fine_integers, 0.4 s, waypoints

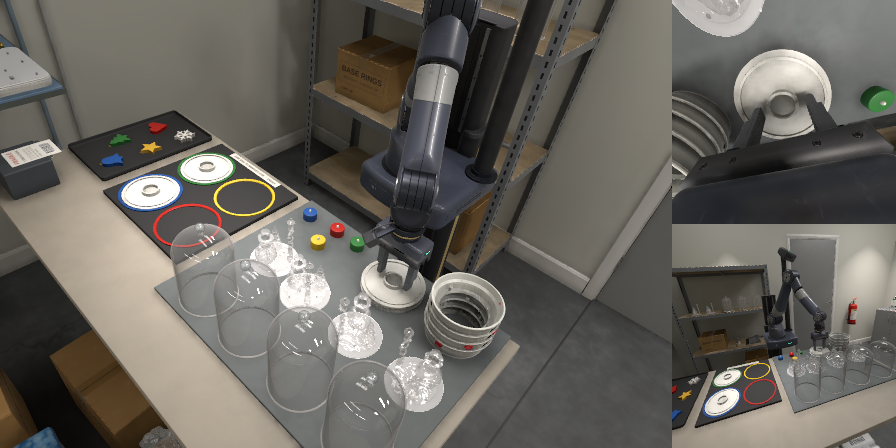R 417 229 46, 1 0 -100, 1 -100 0, 60. Base. Camera 1031 569 763, -58 -49 -65, -69 72 8
41697,22930,4590,31393,192,84,5987,0,0,0

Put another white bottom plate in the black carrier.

41672,22934,4074,31392,195,89,5987,15,-14,3
